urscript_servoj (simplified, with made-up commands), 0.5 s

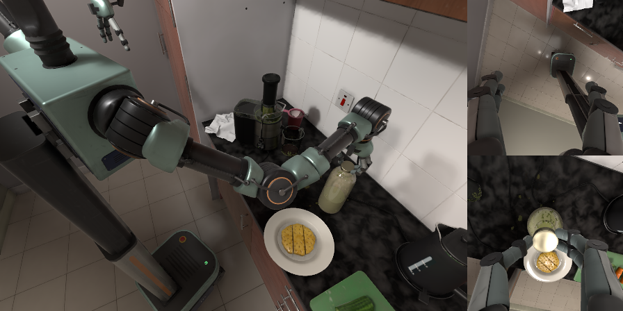R joints 37 43 69 37 -101 81, 563 -560 1176, 16 -3 -99, -11 -99 1, 33, tips 0 -27 145, 12 23 146, -12 25 146. L joints 19 143 128 -36 77 -68, 314 325 1462, 0 0 -100, 0 -100 0, 126, tips 0 75 145, 12 -74 147, -12 -74 147. Torso joints 940. Camera -54 -614 1770, 49 47 -73, 66 -75 -4
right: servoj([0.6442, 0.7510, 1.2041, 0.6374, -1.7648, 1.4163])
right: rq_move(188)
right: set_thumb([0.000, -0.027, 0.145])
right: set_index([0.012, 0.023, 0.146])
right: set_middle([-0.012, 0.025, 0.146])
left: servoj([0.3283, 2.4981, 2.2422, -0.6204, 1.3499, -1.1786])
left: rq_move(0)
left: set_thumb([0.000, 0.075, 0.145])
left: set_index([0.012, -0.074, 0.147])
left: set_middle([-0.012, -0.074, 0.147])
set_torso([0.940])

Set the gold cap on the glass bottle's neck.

right: servoj([0.6683, 0.7262, 1.1516, 0.6073, -1.7322, 1.3921])
right: rq_move(218)
right: set_thumb([0.000, -0.007, 0.139])
right: set_index([0.012, 0.010, 0.142])
right: set_middle([-0.012, 0.008, 0.141])
left: servoj([0.3294, 2.4982, 2.2427, -0.6202, 1.3505, -1.1782])
